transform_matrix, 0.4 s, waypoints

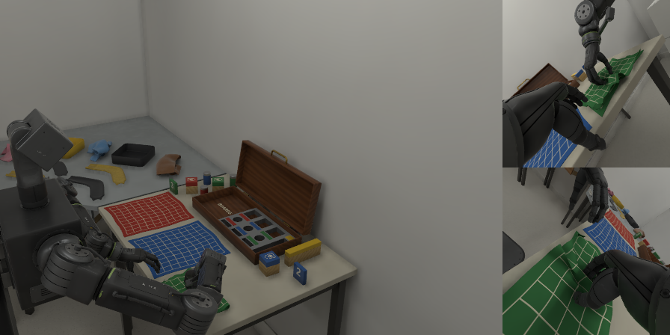R 462 -37 13, 0 0 -100, -6 100 0, 34, tips 13 20 104, 18 66 105, 3 67 105, -10 66 102, -23 67 92. L 353 100 42, 34 -16 -93, -84 39 -38, 69, tips 12 2 105, 18 -80 105, 3 -80 105, -11 -81 102, -23 -79 90. Base. Camera -66 -1170 1048, 50 76 -42, 84 -54 2
right matrix: -0.998 -0.059 0.002 0.462 -0.059 0.998 0.001 -0.037 -0.002 0.001 -1.000 0.013; gripper: 0.034; thumb: 0.013 0.020 0.104; index: 0.018 0.066 0.105; middle: 0.003 0.067 0.105; ring: -0.010 0.066 0.102; little: -0.023 0.067 0.092
left matrix: -0.416 -0.842 0.344 0.353 -0.909 0.386 -0.157 0.100 -0.001 -0.378 -0.926 0.042; gripper: 0.069; thumb: 0.012 0.002 0.105; index: 0.018 -0.080 0.105; middle: 0.003 -0.080 0.105; ring: -0.011 -0.081 0.102; little: -0.023 -0.079 0.090
base: 0.000 0.000 0.000

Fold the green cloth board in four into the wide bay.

right matrix: -0.998 -0.058 -0.001 0.462 -0.058 0.998 -0.003 -0.038 0.001 -0.003 -1.000 0.010; gripper: 0.020; thumb: 0.013 0.024 0.103; index: 0.018 0.059 0.105; middle: 0.003 0.061 0.104; ring: -0.011 0.060 0.102; little: -0.023 0.062 0.091
left matrix: -0.404 -0.847 0.345 0.353 -0.915 0.374 -0.152 0.100 -0.001 -0.377 -0.926 0.042; thumb: 0.012 0.001 0.105; ring: -0.011 -0.080 0.102; little: -0.023 -0.080 0.090
